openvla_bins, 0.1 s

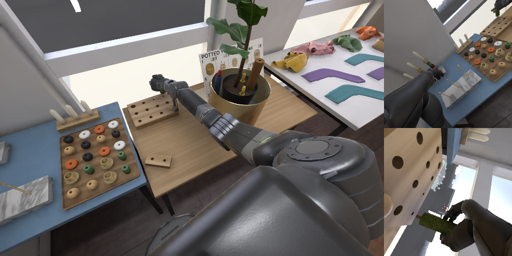R -170 -244 872, -3 -48 88, -100 1 -3, 26, tips 15 26 124, 24 66 125, 6 66 124, -10 43 56, -22 42 51. L -548 211 258, -1 60 80, 36 74 -56, 96, tips 15 31 112, 21 -124 112, 4 -125 113, -13 -125 110, -29 -121 89. Base. Head -36 52. Camera 680, 2 -60 -80

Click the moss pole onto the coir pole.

127 128 124 130 129 128 30 128 128 128 128 128 128 128 128 128 128 128 128 128 128 128 128 128 128 128 128 128 255 128 128 128 128 128 128 128 128 128 128 128 128 128 128 128 128 128 128 128 128
